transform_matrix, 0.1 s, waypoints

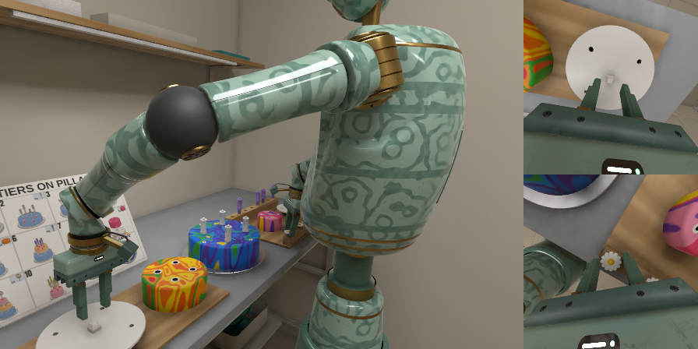R 211 -249 860, 12 9 -99, 49 -87 -2, 42. L 487 365 895, 0 0 -100, 27 96 0, 36. Base. Camera 55 821 1292, 24 -95 -21, -97 -26 6
right matrix: 0.864 0.488 0.124 0.211 0.481 -0.873 0.087 -0.249 0.150 -0.015 -0.988 0.860; gripper: 0.042
left matrix: -0.963 0.269 -0.001 0.487 0.269 0.963 0.004 0.365 0.002 0.003 -1.000 0.895; gripper: 0.036
base: 0.000 0.000 0.000

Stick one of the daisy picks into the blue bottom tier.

right matrix: 0.864 0.488 0.124 0.213 0.481 -0.873 0.086 -0.251 0.151 -0.015 -0.988 0.860; gripper: 0.032
left matrix: -0.963 0.270 -0.001 0.487 0.270 0.963 0.004 0.366 0.002 0.003 -1.000 0.895; gripper: 0.037
